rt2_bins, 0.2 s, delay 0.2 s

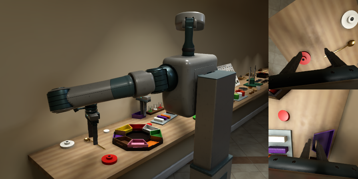R 676 -323 38, -1 0 -100, 100 4 -1, 20. L 457 344 122, -1 0 -100, 94 -35 -1, 95. Base. Camera -639 1086 764, 69 -68 -26, -71 -71 -1

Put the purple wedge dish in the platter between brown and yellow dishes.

0 128 128 128 128 128 128 215 128 128 128 128 128 128 66 128 128 128
